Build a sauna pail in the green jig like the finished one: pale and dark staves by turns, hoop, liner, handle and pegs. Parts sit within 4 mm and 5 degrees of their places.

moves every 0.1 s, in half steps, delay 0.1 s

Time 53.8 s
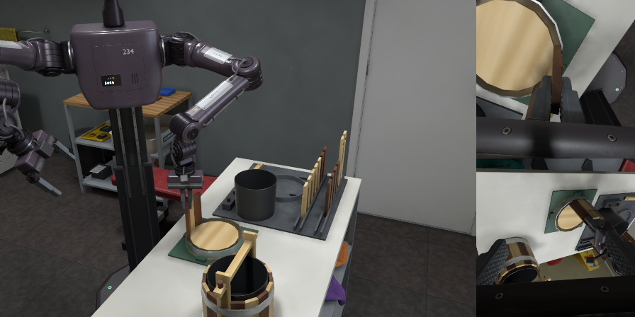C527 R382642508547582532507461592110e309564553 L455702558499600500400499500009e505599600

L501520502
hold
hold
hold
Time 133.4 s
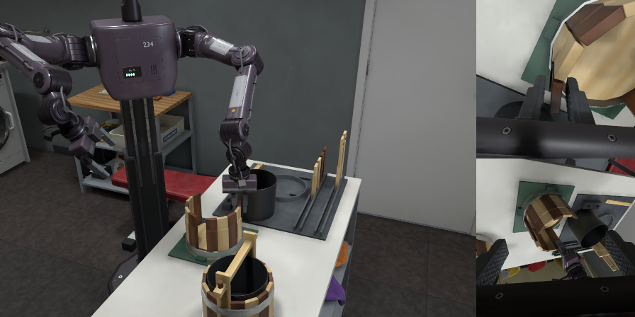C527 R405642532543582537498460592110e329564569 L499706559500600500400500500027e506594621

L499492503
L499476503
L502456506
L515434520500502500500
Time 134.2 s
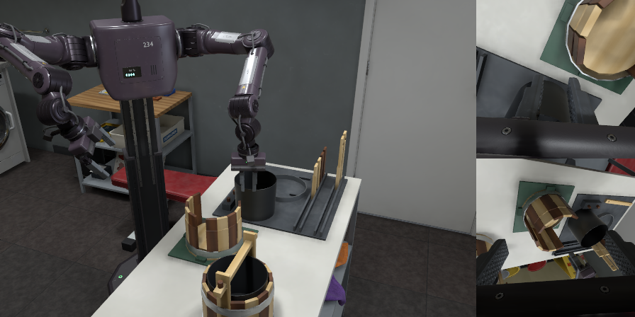C527 R405642532543582537498460592110e328564569 L508688568500600500400501505027e516583631

L598482594501514502500e545492586
L596492593503514501500e535500581
L594496593502514499500e528510579
L594498593500514500500e522512581
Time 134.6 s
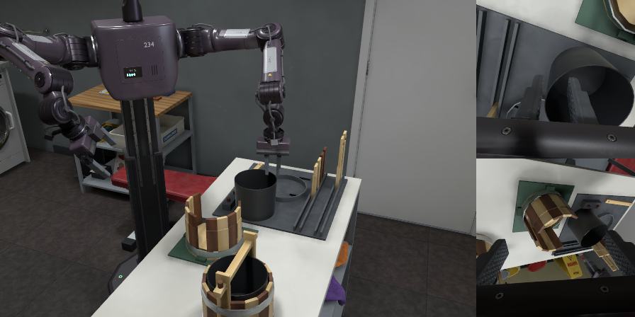C527 R406642532543583537498460592110e329564569 L533685591500600500402500517027e529582658

L595498591500514500500e517516578
L596500593501516497500
L594504593501516497500
L593510591500514500500
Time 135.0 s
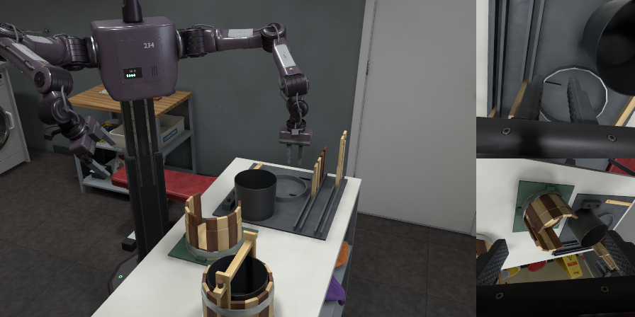C527 R406642532543583537498461592110e329565569 L554686611500600500404500528027e532585675

L590514588500514500500
L579526579500512500500
L563536563499510498500
Re509502495 L535536537501506497500e501522489
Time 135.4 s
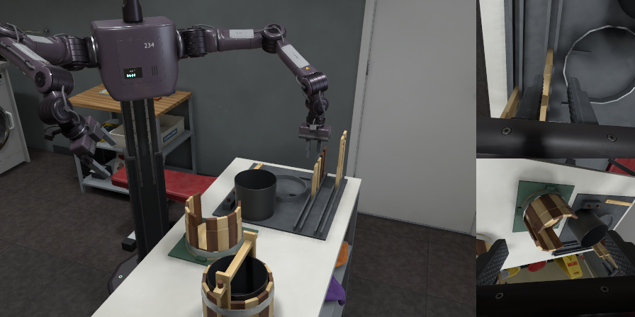C527 R406642532543583536498461592110e329565569 L572692628500600499407500537027e532588681

L511530513
L499516503
hold
L496496501
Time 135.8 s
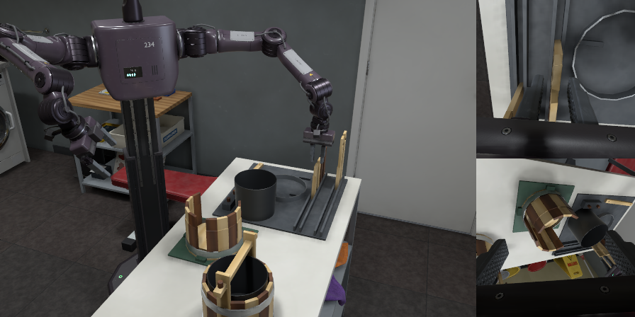C527 R406642532543582537498460592110e329565569 L574696629500600500407500538027e532590680

hold
hold
hold
L494498500
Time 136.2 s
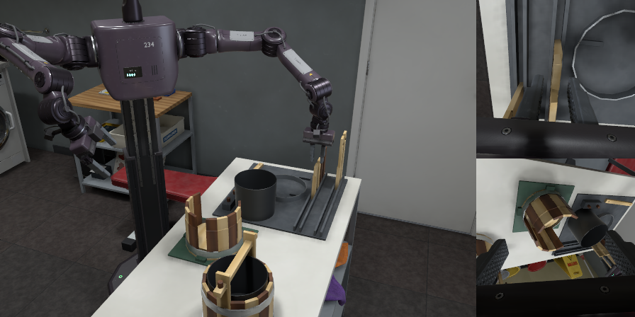C527 R406642532543583536498461592110e329565569 L574696630500600500407500538027e532590680

hold
L494496500
hold
hold
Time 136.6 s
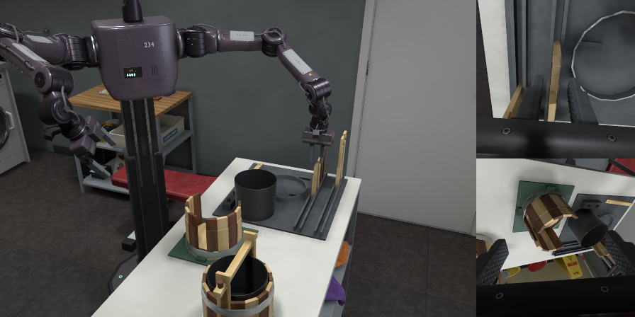C527 R406642532543583537498461592110e329565569 L573696629500600500407500538027e532590681

hold
L499522503
L499546503500502500473
L499550503
L499540503
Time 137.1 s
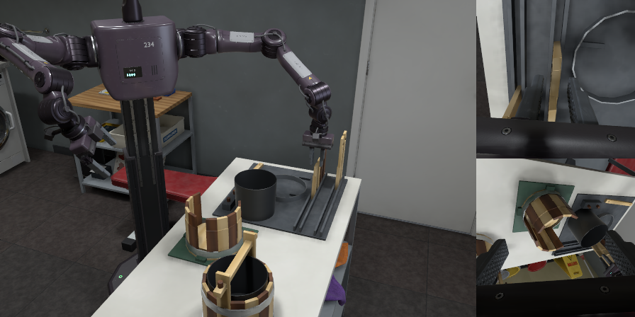C527 R406642532543583536498461592110e329565569 L574701629500600500408500538027e532592678

L497522503
hold
hold
hold
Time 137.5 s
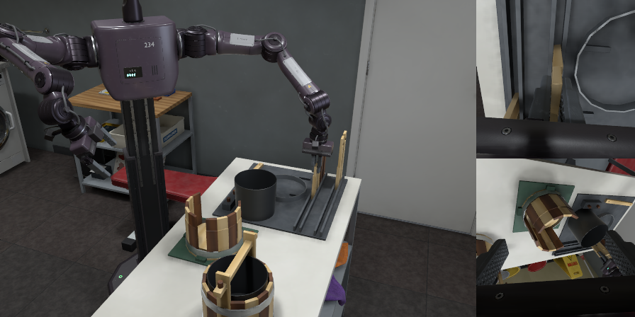C527 R406642532543583537498461592110e329565569 L574707629500600500408500539009e532594676

hold
hold
L498478501
L496458501500498500500
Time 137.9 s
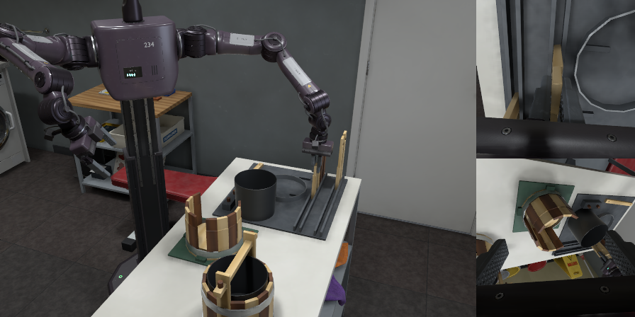C527 R406642532543583537498461592110e329565569 L574707630500600500408500539009e532594676

L493446498500494500500
L489444491500484500500
L477452470500460500500
L467464450500436500500
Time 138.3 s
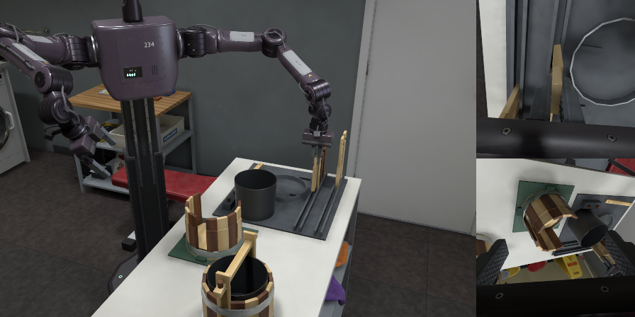C527 R406642532543583536498461592110e329565569 L573696628500600500404500529009e532591680

L458474438500422500500
L455480435500416500500
L455482433500414500500
L453484435500412500500
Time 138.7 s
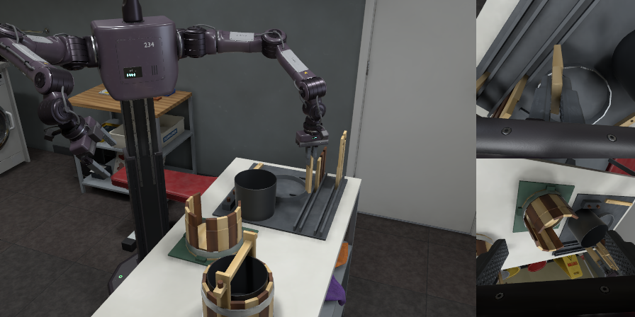C527 R406642532543583537498460592110e329565569 L563690612500600500407500462009e532591673

L453486435500412500500
L452488436500412500500e492506444
L450488438500412500500e490502444
L447488442500412500500
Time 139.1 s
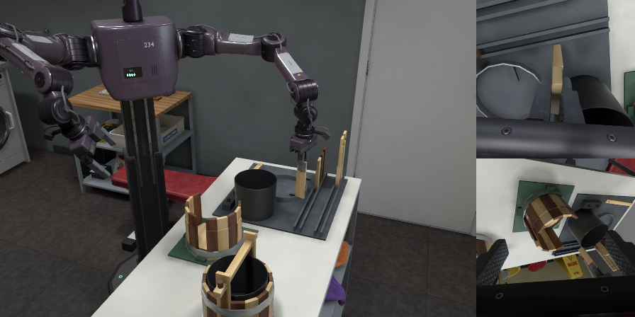C527 R406642532543583536498461592110e329565569 L554688599500600500444500417009e531592666

L445490447500412500500
L442488452500412500500
L437486456500412500500e486500458
L434488461500412500500e486488458
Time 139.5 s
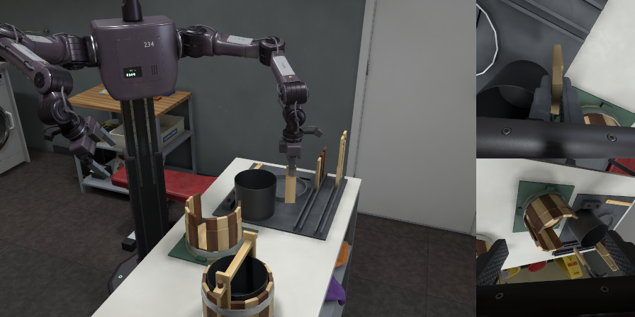C527 R406642532543583537498461592110e329565569 L542686587500600500507500400009e529594657

L431488464500412500500e485484461
L429488469500412500500e486484458
L425488470500412500500e483484461
L424490474500412500500e483490461
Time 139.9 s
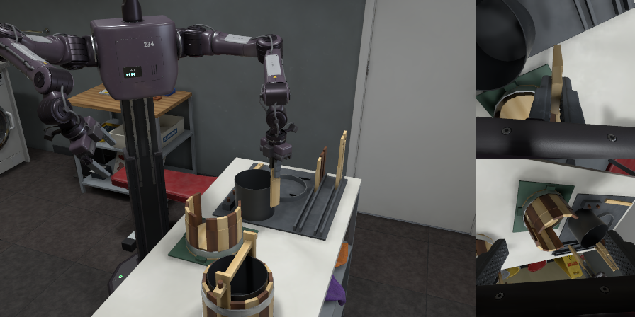C527 R406642532543583537498461592110e328565569 L525684578500600500573500431009e526589648

L423492477500412500500e482492459
L423494477500412500500e479492456
L423496477500412500500e477496455
L425502476501414502500e474498454
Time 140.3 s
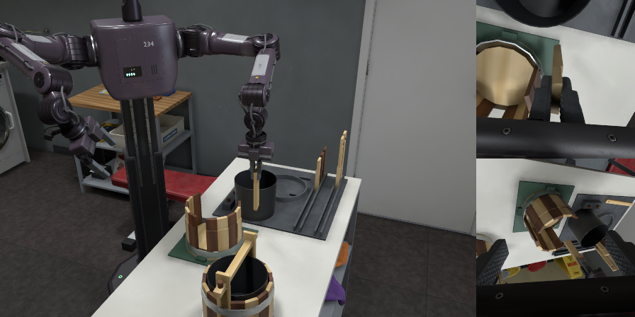C527 R406642532543583537498461592110e328564569 L510682573500600500599500483009e523588643

L434512480501424502500e473508456
L446522484500438500500
L467542490498462501500
L485558494498482501500
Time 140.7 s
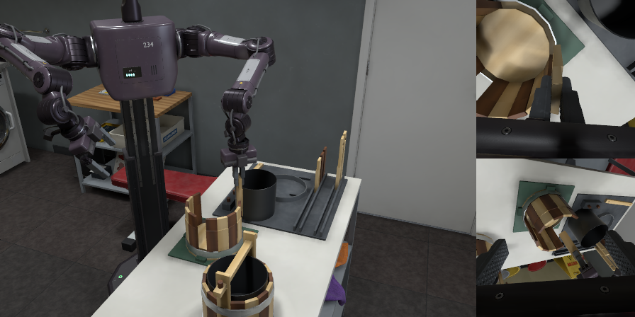C527 R405642532543582537498461592110e328565569 L497687568500600501594500534009e519589635

L497550497
L499534498
L500516500
hold
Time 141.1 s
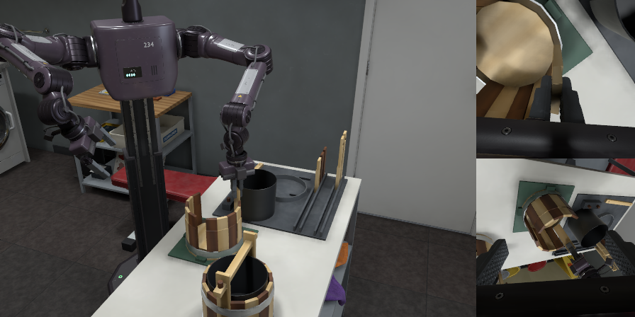C527 R406642532543583537498461592110e328565569 L496697567500600500592500538009e516595632

L499498503
hold
hold
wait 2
L501500504
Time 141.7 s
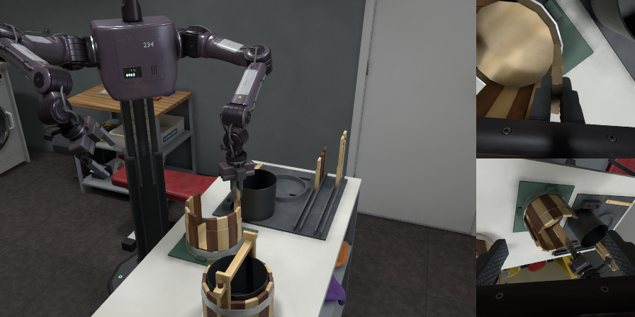C527 R405642532543582537498461592110e328565569 L496697567500600500592500538009e516596632

hold
L501498504
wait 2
L502502499
L503506497
